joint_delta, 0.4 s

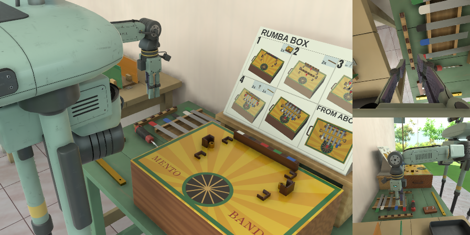R joints -81 108 99 82 -109 -84 -169, 670 375 135, 0 -1 -100, -17 -98 1, 28. Torso joints 605. Base. Camera -74 -634 737, 57 66 -50, 76 -65 0

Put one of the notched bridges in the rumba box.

R590597739466331670462500 B500500500
